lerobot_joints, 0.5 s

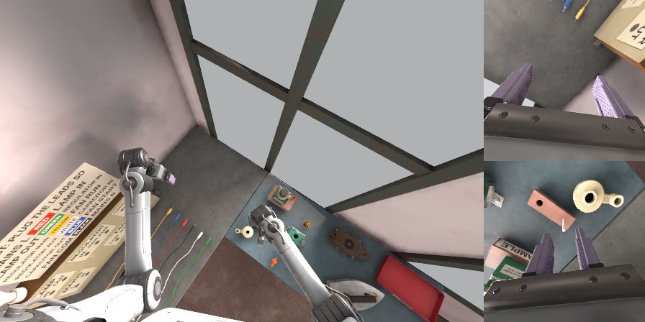R joints 0 4 -39 69 -7 -66 26, 307 -52 109, 0 0 -100, -35 94 0, 36. L joints -4 -1 19 104 2 -100 -21, 386 373 315, 0 0 -100, 0 100 0, 94. Torso joints 771. Base. Camera 215 9 1098, 36 6 -93, 16 -99 0
{"right_j1.pos": -0.3, "right_j2.pos": 4.2, "right_j3.pos": -39.1, "right_j4.pos": 68.7, "right_j5.pos": -7.4, "right_j6.pos": -66.0, "right_j7.pos": 25.6, "right_grip.pos": 38, "left_j1.pos": -4.0, "left_j2.pos": -1.1, "left_j3.pos": 19.4, "left_j4.pos": 103.8, "left_j5.pos": 1.8, "left_j6.pos": -99.6, "left_j7.pos": -21.2, "left_grip.pos": 100, "t1.pos": 771.1, "forward.pos": 0.0, "left.pos": 0.0, "turn_left.pos": 0.0}

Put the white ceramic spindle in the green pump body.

{"right_j1.pos": 0.4, "right_j2.pos": 3.7, "right_j3.pos": -39.4, "right_j4.pos": 66.1, "right_j5.pos": -7.1, "right_j6.pos": -64.2, "right_j7.pos": 25.4, "right_grip.pos": 38, "left_j1.pos": -4.0, "left_j2.pos": -1.1, "left_j3.pos": 19.5, "left_j4.pos": 103.8, "left_j5.pos": 1.8, "left_j6.pos": -99.7, "left_j7.pos": -21.2, "left_grip.pos": 100, "t1.pos": 771.0, "forward.pos": -0.4, "left.pos": -0.1, "turn_left.pos": 0.0}
